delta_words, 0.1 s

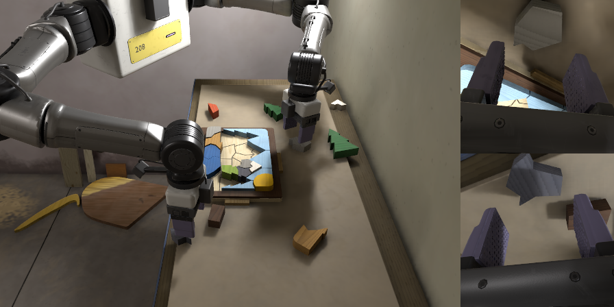R -82 580 549, 0 100 -1, 19 1 98, 66. L 174 580 853, 0 100 0, 44 0 -90, 60. Base. Camera 653, 0 61 79, 100 0 0

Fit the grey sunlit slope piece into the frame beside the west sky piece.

R right 0 L right 0 tipaway 0 B500500500
